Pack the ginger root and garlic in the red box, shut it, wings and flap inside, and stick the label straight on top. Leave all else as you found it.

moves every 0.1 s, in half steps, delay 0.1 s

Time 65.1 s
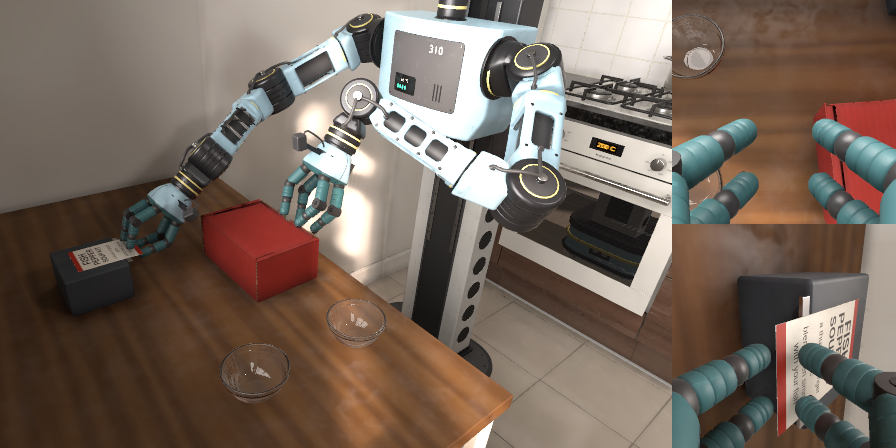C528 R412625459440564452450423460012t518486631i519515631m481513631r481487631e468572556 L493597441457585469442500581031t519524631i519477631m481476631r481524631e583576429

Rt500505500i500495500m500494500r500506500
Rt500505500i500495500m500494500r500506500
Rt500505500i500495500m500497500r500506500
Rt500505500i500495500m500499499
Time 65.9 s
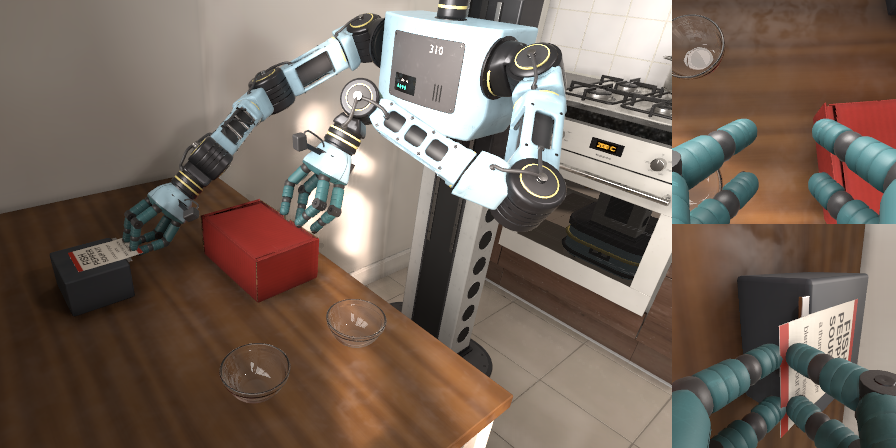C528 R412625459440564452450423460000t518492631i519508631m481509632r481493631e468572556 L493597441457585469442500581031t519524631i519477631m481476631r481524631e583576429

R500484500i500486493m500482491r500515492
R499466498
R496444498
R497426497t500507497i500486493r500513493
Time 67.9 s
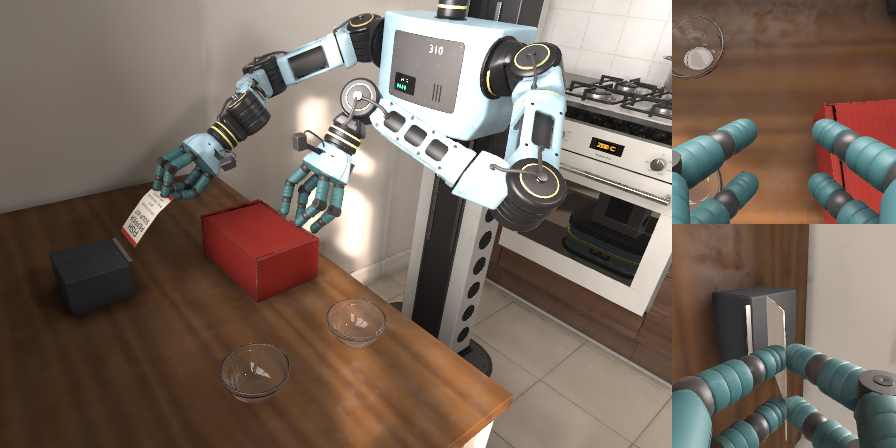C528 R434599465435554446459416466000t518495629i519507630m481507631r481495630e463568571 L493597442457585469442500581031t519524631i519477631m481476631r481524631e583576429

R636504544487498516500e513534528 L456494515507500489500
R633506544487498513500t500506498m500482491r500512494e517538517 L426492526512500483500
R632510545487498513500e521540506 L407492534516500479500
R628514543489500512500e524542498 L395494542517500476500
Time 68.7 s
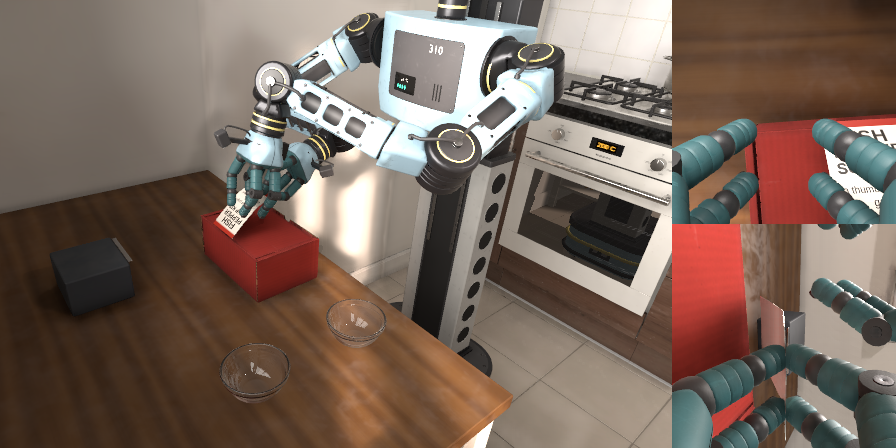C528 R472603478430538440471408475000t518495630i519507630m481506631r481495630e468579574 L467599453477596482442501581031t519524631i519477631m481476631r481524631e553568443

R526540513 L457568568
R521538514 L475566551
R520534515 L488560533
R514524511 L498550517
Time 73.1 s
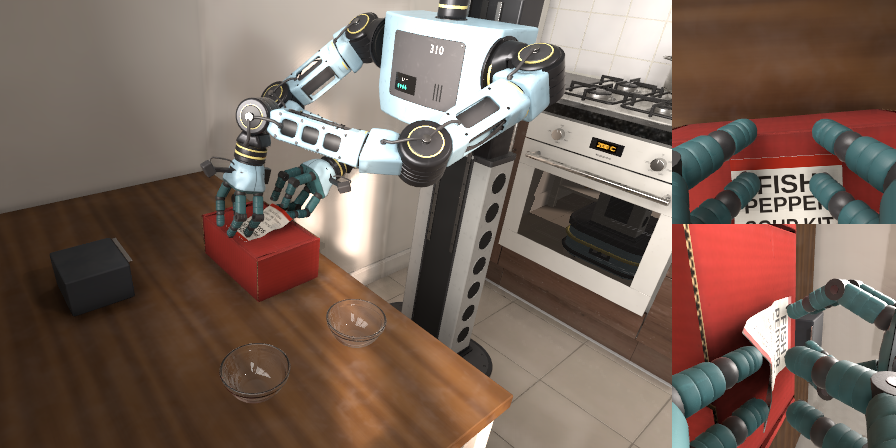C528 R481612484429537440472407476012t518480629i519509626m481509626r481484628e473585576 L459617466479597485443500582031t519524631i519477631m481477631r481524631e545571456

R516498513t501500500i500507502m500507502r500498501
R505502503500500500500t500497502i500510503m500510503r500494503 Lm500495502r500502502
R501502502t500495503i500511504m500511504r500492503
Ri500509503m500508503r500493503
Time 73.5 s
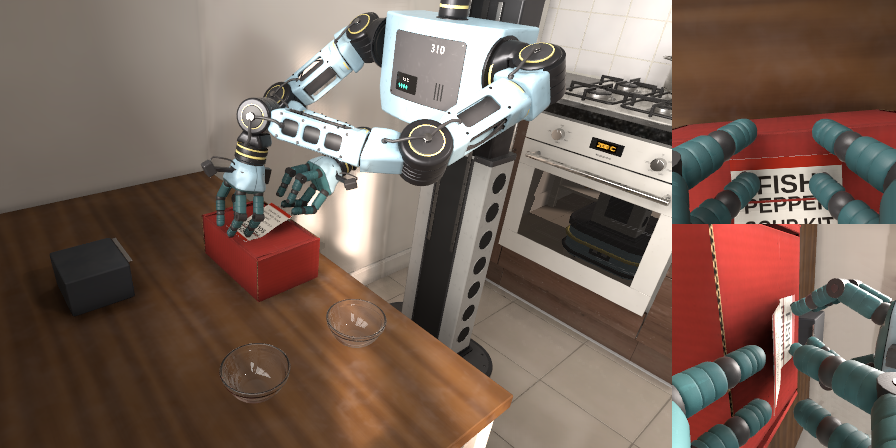C528 R484612486429538440471407476020t518480629i519516629m481517629r481482629e473586577 L459617466478596484443500582031t519524631i519477631m481477631r481524631e545571456

Rt500497502m500505502 Lr500503502
Ri500504501m500503501
Rm500502501
Rr500499500 Lm500495502
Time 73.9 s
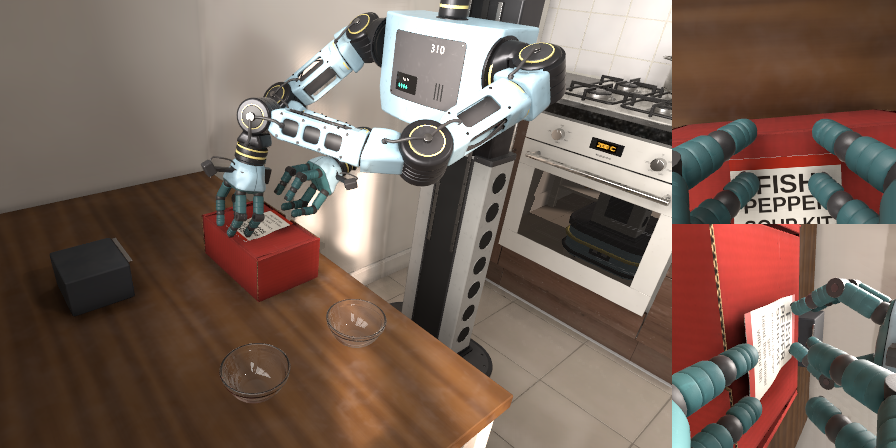C528 R484612486429538440471407476029t518477631i519522631m481522631r481478631e473586577 L459617466478596485443500582031t519524631i519477631m481477631r481524631e545571456

R497502497 Lm500495501
R497504497
hold
R499502496 Lm500495502r500504502
hold
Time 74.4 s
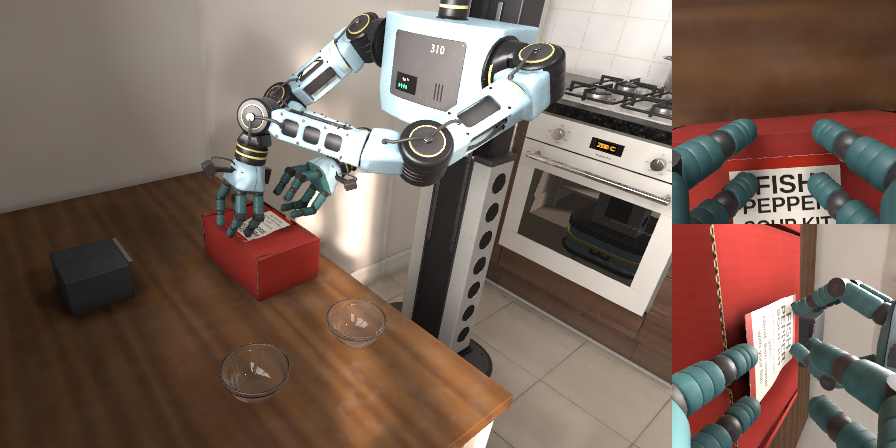C528 R484612486429538440471407476029t518477631i519523631m481523631r481477631e473586577 L459617466478596485443499582031t519524631i519477631m481476631r481523631e545571456

Lr500505502
hold
R503504507t500503499i500497499m500496499r500504499 L499520496
R515510524t500506499i500491498m500491498r500509498 L497514500
R525526537t500502499i500497499m500497499r500503499 L498512501r500505501
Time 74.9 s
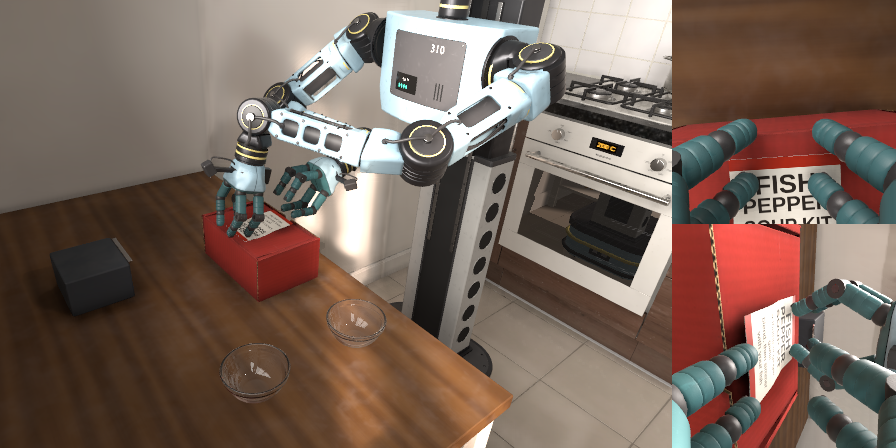C528 R484612486429538440471407476028t518478631i519522631m481522631r481478631e473586577 L459617466478596485443500582031t519524631i519477631m481476631r481523631e545571456

R526546541t500499501i500501501m500501501r500499501e512514521 Lr500506501
R521564532m500504501e514514517
R509578518e516516507
R500574503e516514500 L507512505498500504500r500507502
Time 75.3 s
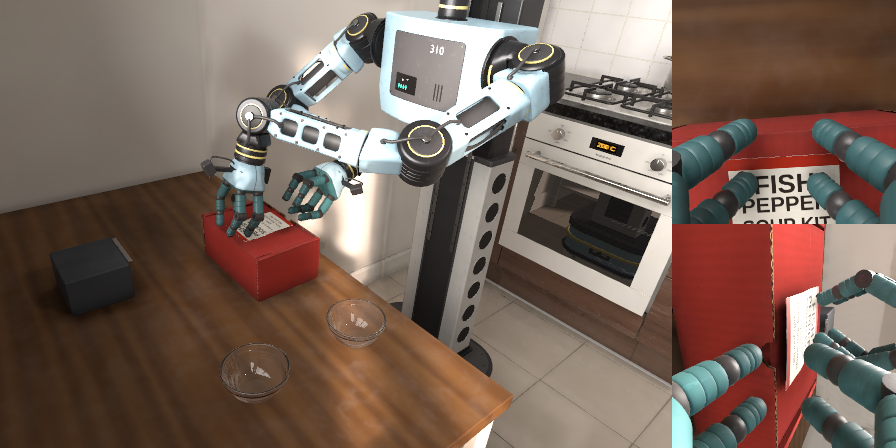C528 R488619492430538440471407476024t518479631i519520631m481520631r481480631e475588580 L459617466478596484442501582031t519524631i519477631m481475631r481523631e545571456

R492558493 L519512518495500507500
R490536490 L534512529495500509500
L543512534493500511500m500497501r500507501
R499506498 L547512536493500511500
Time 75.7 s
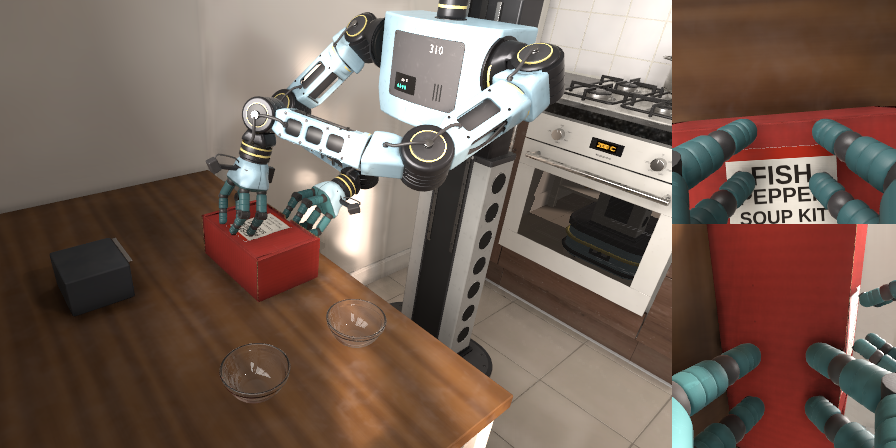C528 R487630492429537440472407476025t518479632i519521631m481521631r481480631e477590580 L461616468475595482443501582031t519524631i519477631m481473632r481525632e547574455

L547512536493500511500m500499500r500504500
L547514536493500511500m500501500r500502501
L545512536493500511500m500502500e527524489
L545512536493500511500r500499500e524520491
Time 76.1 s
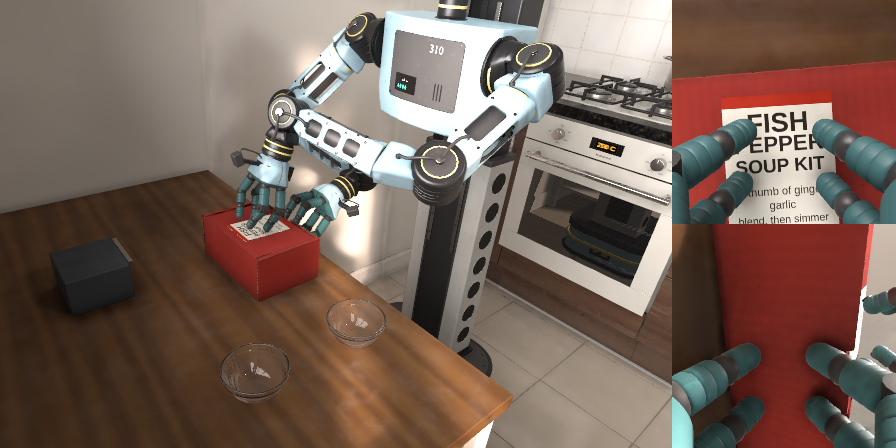C528 R487631492430538440471407476025t518479632i519521631m481521631r481480631e477590580 L469616474469592478443500582031t519524631i519477631m481473632r481529632e553579452

L543512534493498508500m500502500r500499500
L535506528495500507500m500502500r500498500
L522496518497500505500r500498500
L507486502495500507500t500495500i500505500m500505500r500494500
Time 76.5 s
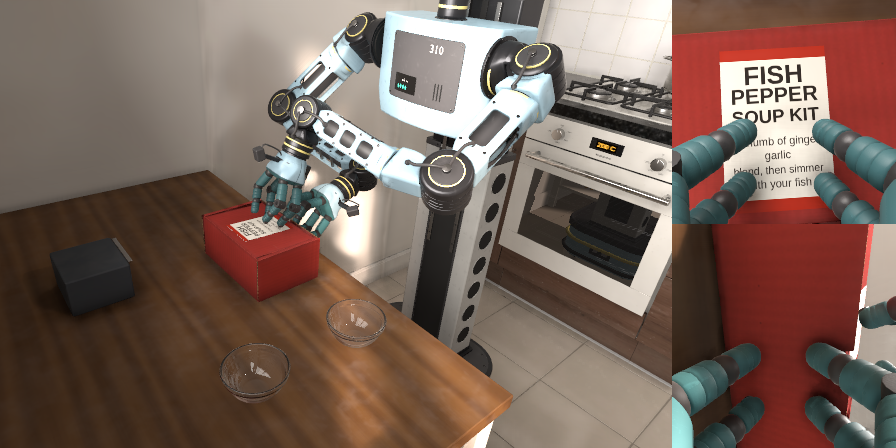C528 R487631492430538440471407476025t518479632i519521631m481521631r481480631e477590580 L475617480463589474443500582031t519524631i519477631m481475631r481527631e557582451

L494476492495500507500m500506500
L479476481493500508500t500495500i500505500m500506500r500494500
L466482471492500509500t500495500i500505500m500506500r500494500
L454490460492500512500t500495500i500505500m500506500r500494500
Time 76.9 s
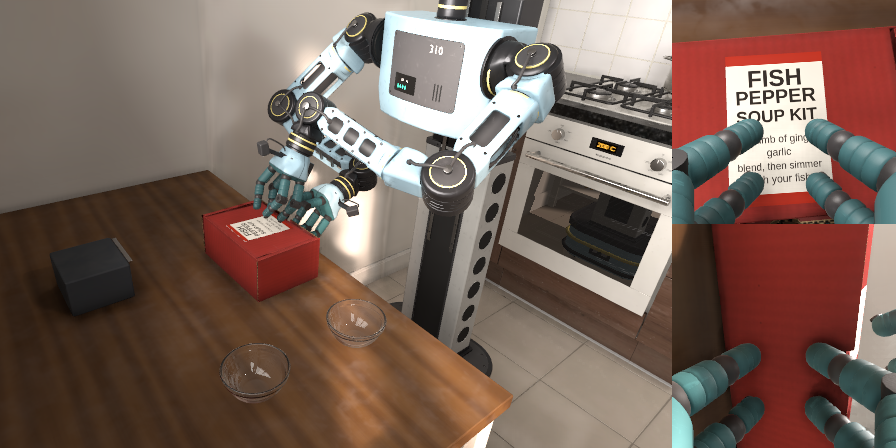C528 R487631492430538440471407476025t518479632i519521631m481521631r481480631e477590580 L474613479459587471443500582021t519519631i519481631m481481631r481521631e556581450

L447494453492500512500t500495500i500505500m500506500r500494500e489482493
L445496452492500512500t500495500i500505500m500506500r500494500e489480493
L451498455492500512500t500495500i500505500r500494500
L459498462493500511500t500497499i500505498m500506498r500494498
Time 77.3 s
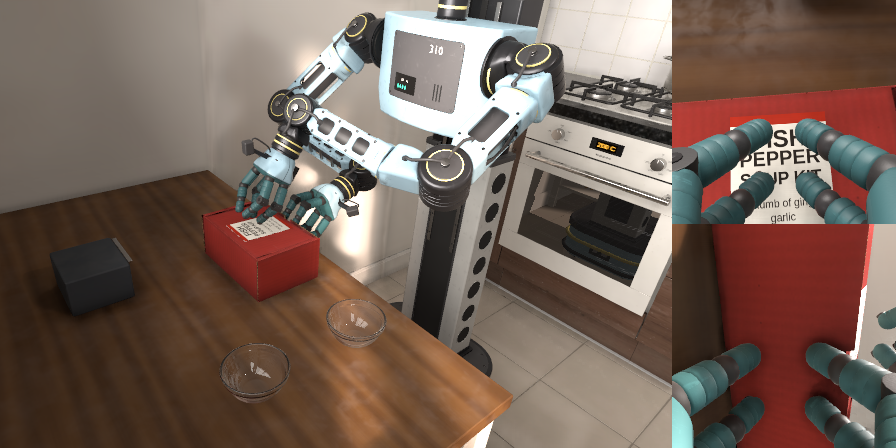C528 R487631492430538440471407476025t518479632i519521631m481521631r481480631e477590580 L465612472455583467443501582011t519513631i519486631m481487631r481515632e554579450

L468498470495500509500t500491496i500514494m500514494r500486494
L478502479t500499500i500501500m500501500r500499500
L490512490498500504500m500497501
L497520497m500496502
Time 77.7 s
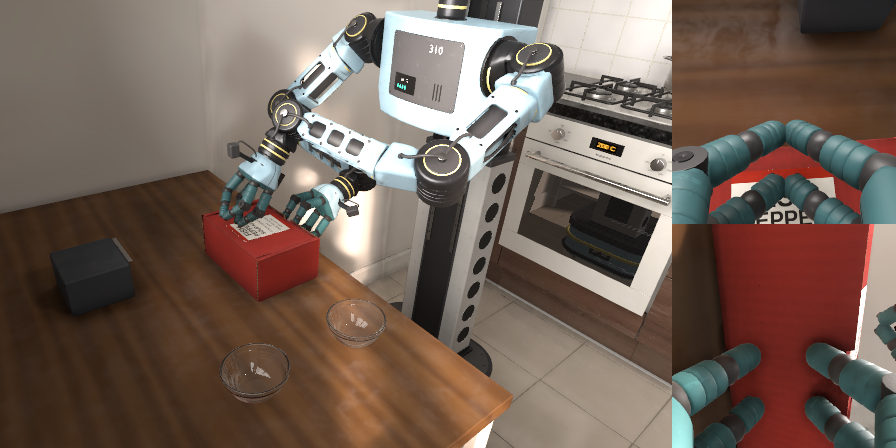C528 R487631492430538440471407476025t518479632i519521631m481521631r481480631e477590580 L459612466451579465442501582000t519507629i519494629m481494629r481507629e553577450

L502524499
L509520505500500500500
L524512517503500497500
L537514529505500493500
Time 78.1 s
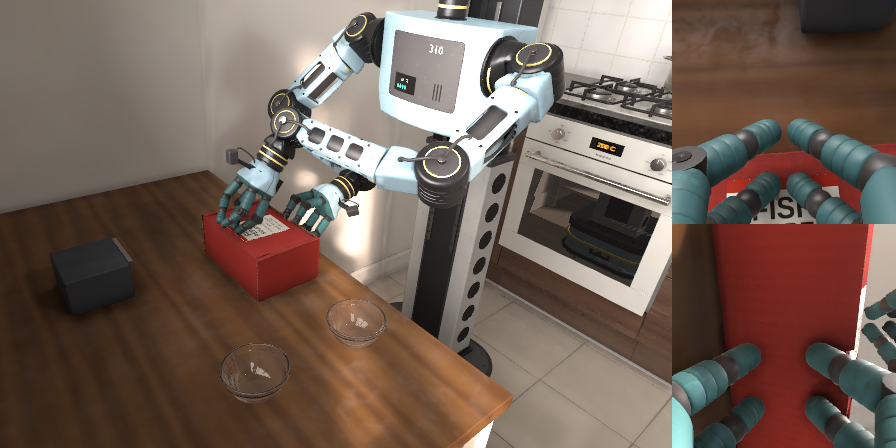C528 R487631492430538440471407476025t518479632i519521631m481521631r481480631e477590580 L458615465450579464442500582003t519509631i519491631m481491631r481510631e554578450

L545514536505500491500e516524507
L546512538505500491500m500498501e516528510
L546512538505500491500m500497501r500502501
L546512538505500491500r500503501
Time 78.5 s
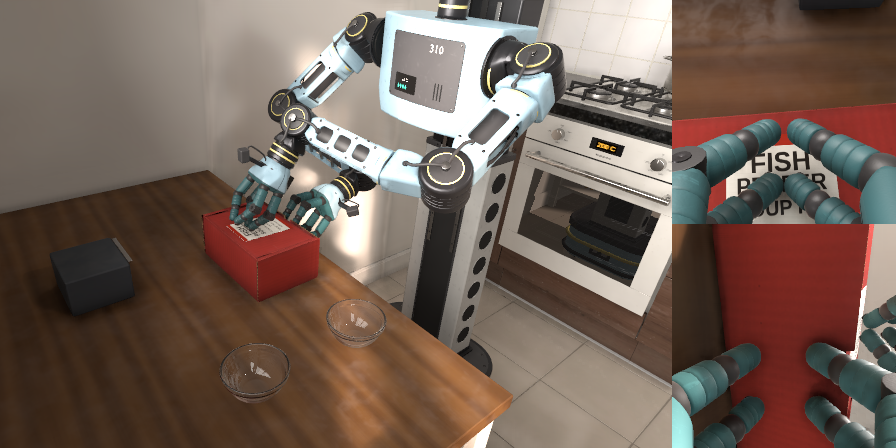C528 R487631492430538440471407476025t518479632i519521631m481521631r481480631e477590580 L465616472453582467442500582003t519509631i519490631m481492630r481508630e557583451

L546512538505500491500m500496501
L547512536505500491500m500496502r500504502
L545510536505500491500
L535510528507500492500r500504502
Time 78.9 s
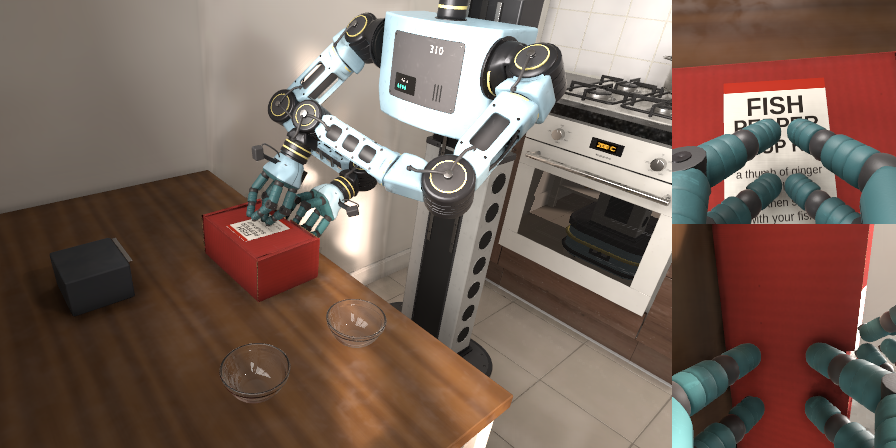C528 R487631492430538440471407476025t518479632i519521631m481521631r481480631e477590580 L472616477456584469443500582003t519509631i519490631m481491630r481509630e558585452

L522510518503500495500
hold
Lm500497502r500504502
hold
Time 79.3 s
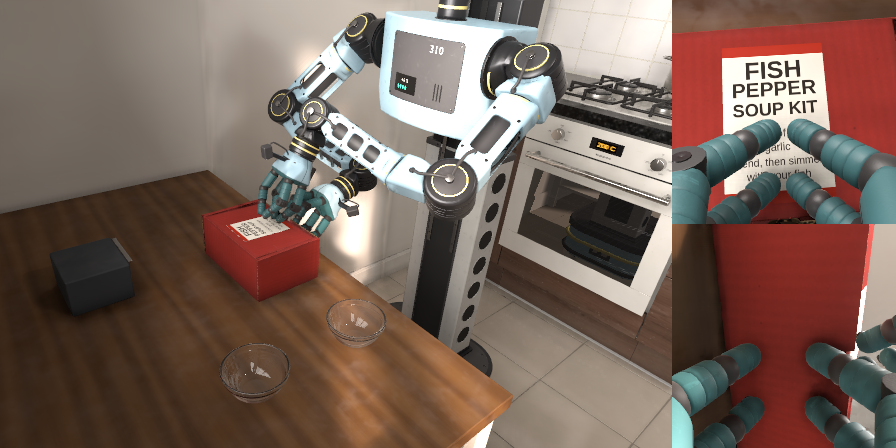C528 R487631492430538440471407476025t518479632i519521631m481521631r481480631e477590580 L476616481458586471443500582003t519509631i519490631m481490631r481509631e559586453

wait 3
R503498503 Lm500496501
R504496502 Lr500505501
hold
hold
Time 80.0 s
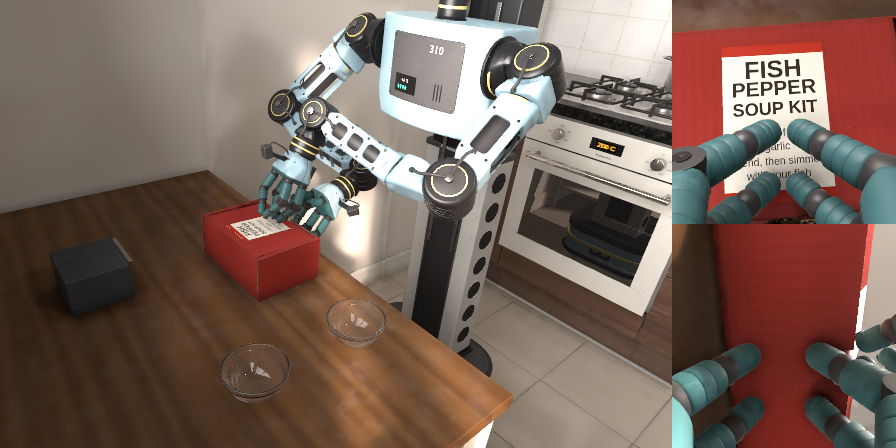C528 R487630492430538440471407476025t518479632i519521631m481521631r481480631e477590580 L476616481459586471443500582003t519509631i519490631m481490631r481509631e559586453

Lm500496502r500505502
R500500500 Lr500505502
R501498504 L504506502
R503492523500502500500 L504486502
R502482544502506499500 L506464498t500507500i500493500m500489502r500512502e492486491
R480474568500512497500 L515438480498500501500t500519500i500481500m500478500r500523500e501480476
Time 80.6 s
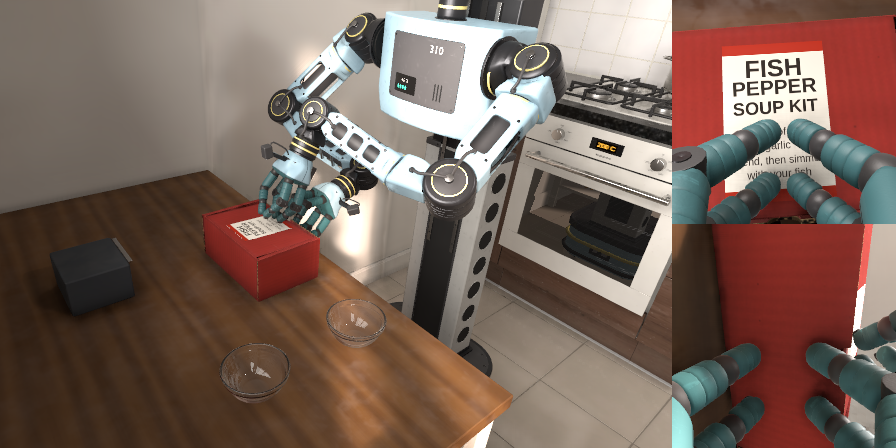C528 R487630494429538440471408475025t518479632i519521631m481521631r481480631e477590583 L476616481459587471443500582003t519510631i519490631m481488632r481512632e559586453

R453468585501518494500 L527430457498502504500t500525501i500471501m500472499r500527499e516478459
R429466594501524492500 L543440432495506507500t500534500i500464500m500467498r500532498e545486441
R417462591501526492500t500495500i500505500m500505500r500494500 L553458410495506509500t500527500i500472500m500475499r500524499e571490429
R404458575501528492500t500483500i500517500m500517500r500482500 L562470398493508508500m500485499e589490425
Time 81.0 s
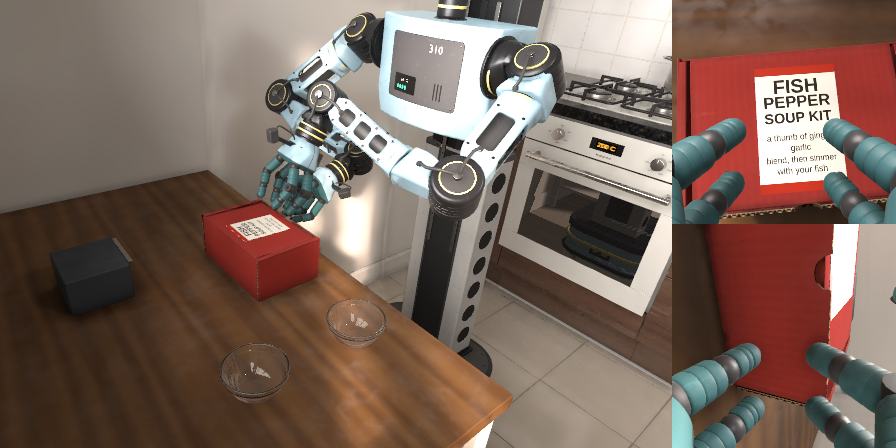C528 R480625507426541447466409478025t518479632i519521631m481521631r481480631e474584592 L480606475457585471444500583055t519536632i519465632m481462632r481538632e561583447

R395452554502530490500t500479500i500522500m500521500r500478500 L564474394493508508500i500492499e600486429
R386448533501532489500i500517500 L565474393492508509500e606482434
R380446517501532489500t500492499 L565474396493508511500e613476442
R384446509501530489500 L562476401493506511500e612470451
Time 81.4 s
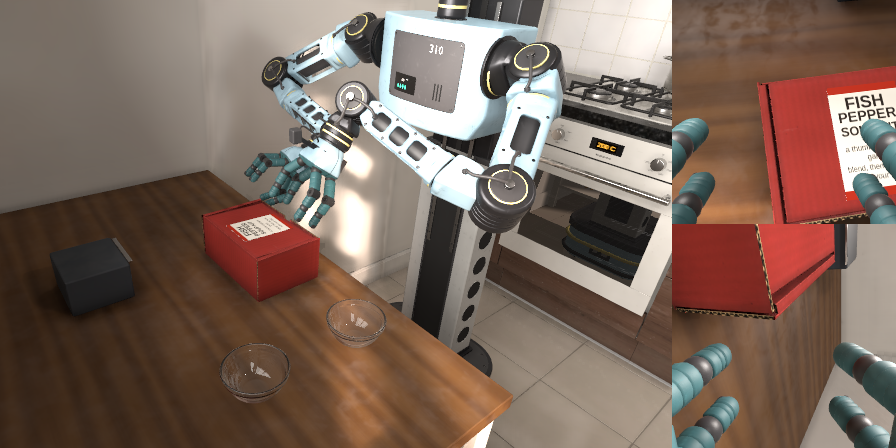C528 R462618518421547460456412483063t518460632i519539632m481539631r481461632e470573604 L490601457450581470448500586089t519553632i519448631m481448631r481553631e578581434

R391448506501526492500 L555476409493506508500
R410456506502522493500 L546482427495504507500
R431466504501518494500 L536486445495504504500
R461478503 L522492467
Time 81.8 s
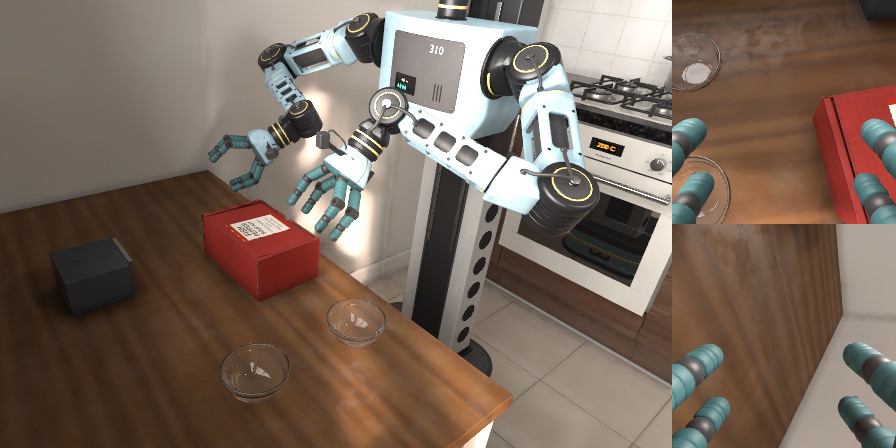C528 R441608519418552475448415491069t518457631i519542631m481542631r481457631e467564605 L501596440444577470452500588090t519553632i519447631m481447631r481553631e599575426

R483488501
R496496501
hold
hold
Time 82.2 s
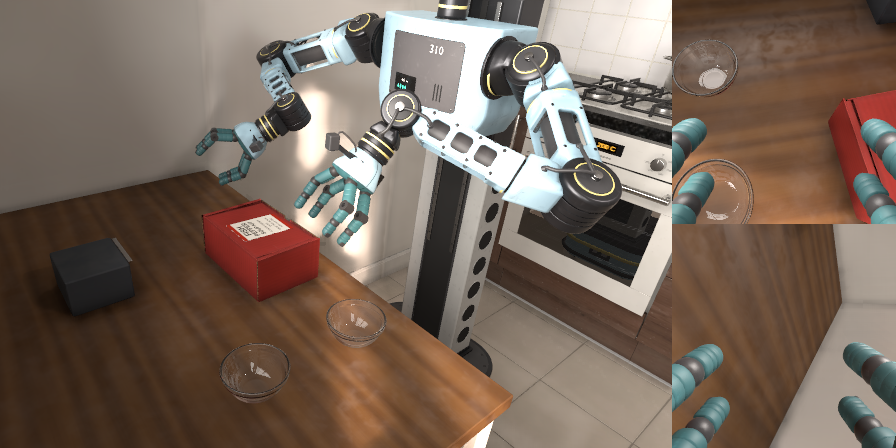C528 R437606519418553478447416493069t518457631i519542631m481542631r481457631e466564605 L502596437444577469453501588090t519553632i519447631m481447631r481553631e602574426

hold
hold
hold
hold
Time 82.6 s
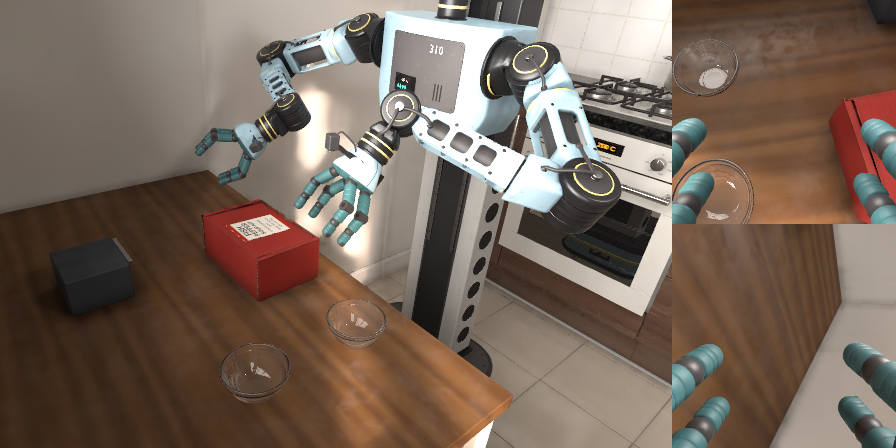C528 R437607519418553478447415493069t518457631i519542631m481542631r481457631e466564605 L502596437444577469453501588090t519553632i519447631m481447631r481553631e601574426

hold
hold
hold
hold
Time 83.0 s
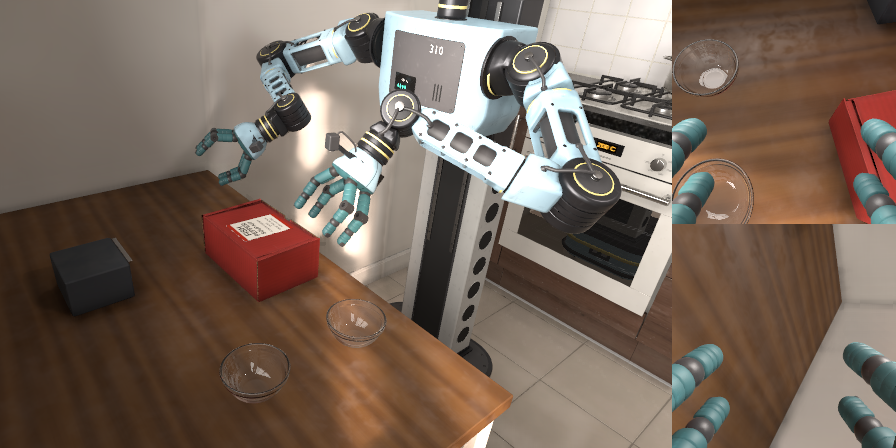C528 R437607519418553478447415493069t518457631i519542631m481542631r481457631e466564605 L502596437444577469453501588090t519553632i519447631m481447631r481553631e601574426

done
